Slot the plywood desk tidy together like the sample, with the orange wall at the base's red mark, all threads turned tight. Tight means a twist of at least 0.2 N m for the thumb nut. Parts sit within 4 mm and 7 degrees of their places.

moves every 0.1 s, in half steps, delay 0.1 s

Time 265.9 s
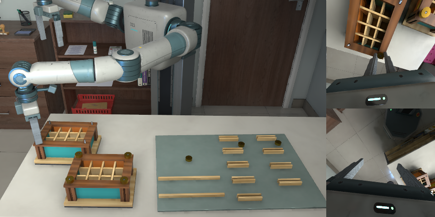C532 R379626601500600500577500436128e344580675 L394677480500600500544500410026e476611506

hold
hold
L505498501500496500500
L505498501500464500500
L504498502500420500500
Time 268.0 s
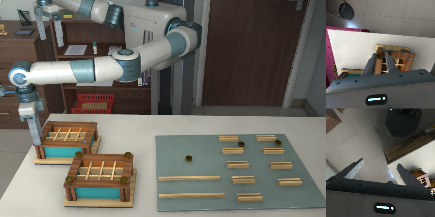C532 R379626601500600500577500436128e344580675 L394677480500600500450500587033e476611506

L503498501500370500500
L504498502498370501500
L503498501498368501500
L504498500500368500500
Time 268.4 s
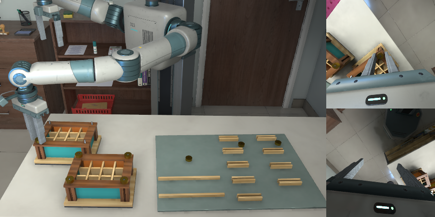C532 R379626601500600500577500436128e344580675 L394677480500600500403500524033e476611506

L503498501500368500500
L504498502500370500500
L504498502500370500500
L505498501500372500500
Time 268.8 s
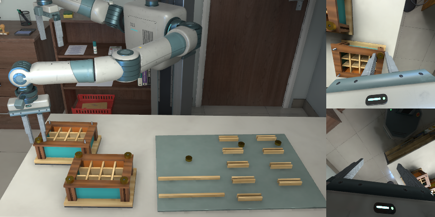C532 R379626601500600500577500436128e344580675 L394677480500600500415500447033e476611506

L504498500500406500500
L503498501500448500500
hold
L504498502500496500467
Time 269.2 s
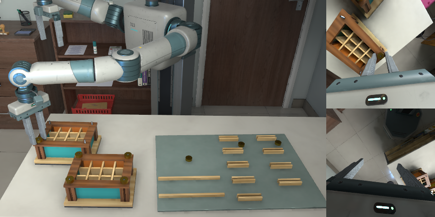C532 R379626601500600500577500436128e344580675 L394677480500600500445500417033e475611506

hold
L503498501
hold
L503498501500504500500
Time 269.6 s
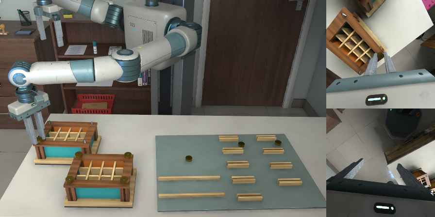C532 R379626601500600500577500436128e344580675 L394677480501600500445500416024e475611506

L503498501500538500500
L503498501500580500500
L503498501500614500500
L503498501500626500500
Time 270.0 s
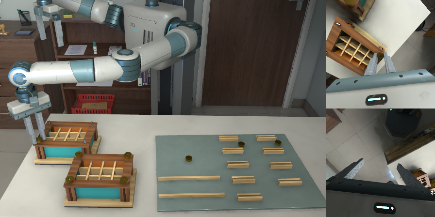C532 R379626601500600500577500436128e344580675 L394677480500600500412500452024e475611506

L503498501500630500500
L503498501500630500500
L503498501500630500500
L503498501500632500500
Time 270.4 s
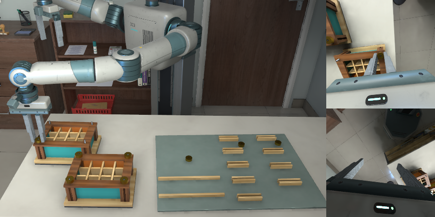C532 R379626601500600500577500436128e344580675 L394677480500600500404500530024e476611506

L503498501500632500500
L503498501500632500500
L501498502500630500500
L501498502500630500500
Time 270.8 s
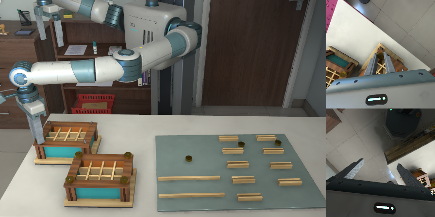C532 R379626601500600500577500436128e344580675 L394677480500600500455500589024e476611506

L501498502500630500500
L501498502500632500500
L501498502500632500500
L501498502500632500500
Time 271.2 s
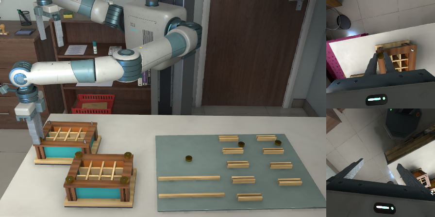C532 R379626601500600500577500436128e344580675 L394677480500600500524500597024e476611506

L501498502502632499500
L501498502502632499500
L502498503502630499500
L502498503501630502500
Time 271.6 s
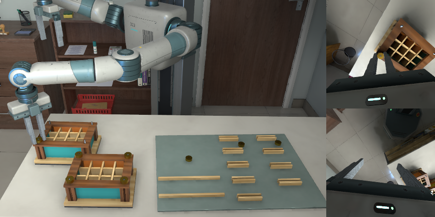C532 R379626601500600500577500436128e344580675 L394677480500600500591500541024e475611506

L502498503502632499500
L502498503502632499500
L502498503500632500500
L503498501500496500500
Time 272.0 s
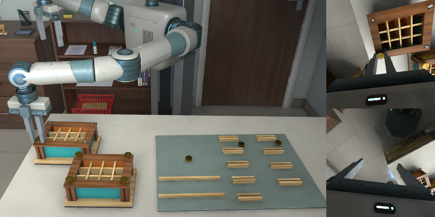C532 R379626601500600500577500436128e344580675 L394677480501600500596499473025e475611506

hold
hold
hold
hold
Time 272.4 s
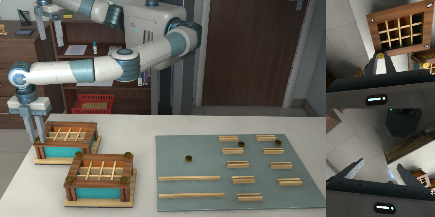C532 R379626601500600500577500436128e344580675 L394677480501600500600499493025e475611506

L504498502501540502500
L504498502501578502500
L503498501500576500500
L503498501500546500500
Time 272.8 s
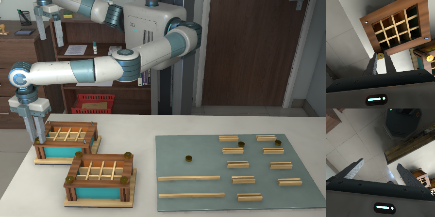C532 R379626601500600500577500436128e344580675 L394677480500600500591500459025e475611506

hold
hold
hold
L504498502498534501500
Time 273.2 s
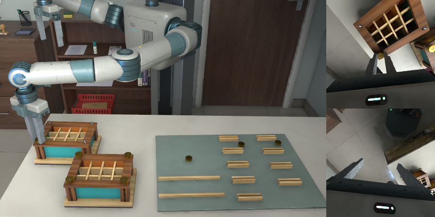C532 R379626601500600500577500436128e344580675 L394677480500600500589500455025e475611506

L504498502498562501500
L503498501500558500500
L503498501500532500500
hold
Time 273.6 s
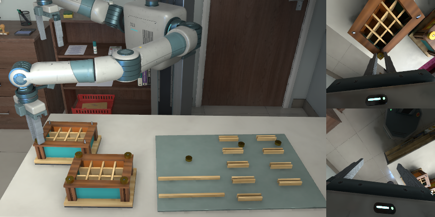C532 R379626601500600500577500436128e344580675 L394677480500600500574500433025e475611506

hold
hold
L504498500500502500511
hold
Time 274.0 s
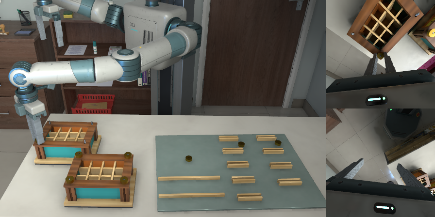C532 R379626601500600500577500436128e344580675 L394677480500600500573500432035e476611506

hold
L504498502
L505484501
L508462502
L533452501501498502500
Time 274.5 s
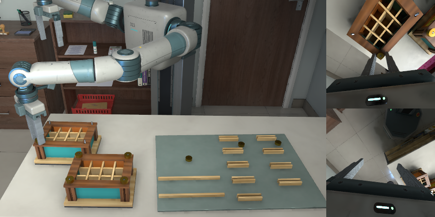C532 R379626601500600500577500436128e344580675 L394676480500600500572500431035e476610506

L575464501501492502500
L615484500500482500500
L635494499500472500500
L638498500502462499509
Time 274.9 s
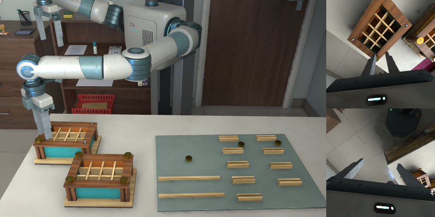C532 R379626601500600500577500436128e344580675 L410670480500600499578500438035e495608495

L637498501502458499500
L633498503502456499500
L630498502502456499500
L628500502503454501500
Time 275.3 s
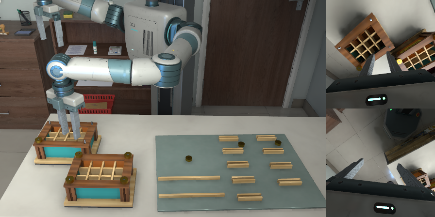C532 R379626601500600500577500436128e344580675 L431670480500600499590500457044e519608488

L625500501502454499500
L623500502502454499500
L620498502502454499500
L620498502502454499500
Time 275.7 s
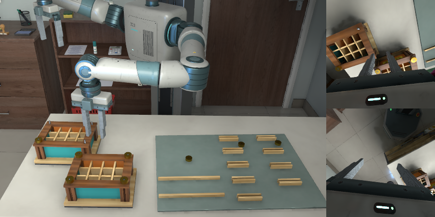C532 R379626601500600500577500436128e344580675 L455670480499600499599500487044e540609486

L622498500502456499500
L625500501502456499500
L628500502502456499500e617502522
L630502502502456499500e619498530
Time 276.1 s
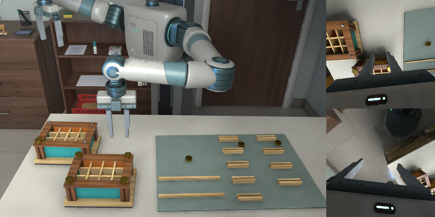C532 R379626600500600500577500436128e344580675 L474670480500600499599501512044e562610488

L630506502500456500500
L632514501500460500500
L632520501502462499500
L632528501502464499500
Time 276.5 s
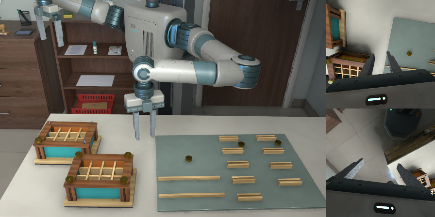C532 R379626600500600500577500436128e344581675 L500673479499600499592501540044e584611496

L629534504501464497500
L626540503499464498500e600506563
L619544503499464498500
L603542503500468500500
